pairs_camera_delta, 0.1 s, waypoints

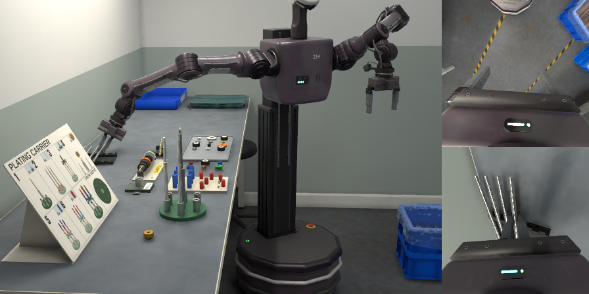R -505 12 2234, -49 87 2, 86 48 17, 10. L 606 -146 1994, 1 96 28, 91 -13 40, 110. Base. Camera 659, -1 -96 -28

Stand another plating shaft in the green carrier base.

R: position x=+11 y=-32 z=-26 rotation rx=+0.8 ry=-0.1 rz=+0.2 grip=-10 | L: position x=+0 y=+0 z=+0 rotation rx=-0.1 ry=+0.0 rz=+0.1 | base forward=+0 left=+0 turn_left=+0.0
